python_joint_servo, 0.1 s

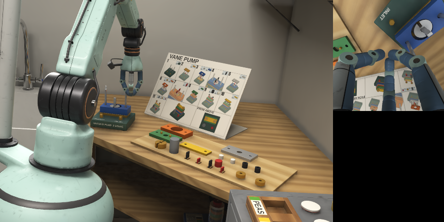R joints -28 28 89 -5 56 -12, 471 249 147, 1 -1 -100, 74 67 1, 7, tips 0 -15 143, 7 4 147, -8 7 148. Torso joints 275. Base. Camera -626 -762 558, 76 57 -31, 62 -78 7
arm.servo_j([-0.487, 0.481, 1.549, -0.092, 0.981, -0.202])
arm.gripper.move(0.007)
arm.move_thumb(0.000, -0.015, 0.143)
arm.move_index(0.007, 0.004, 0.147)
arm.move_middle(-0.008, 0.007, 0.148)
torso.move(0.275)
base.move(0.000, 0.000, 0.000)

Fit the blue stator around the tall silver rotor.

arm.servo_j([-0.400, 0.389, 1.710, -0.091, 0.911, -0.418])
arm.gripper.move(0.012)
arm.move_thumb(0.000, -0.026, 0.147)
arm.move_middle(-0.007, 0.000, 0.146)
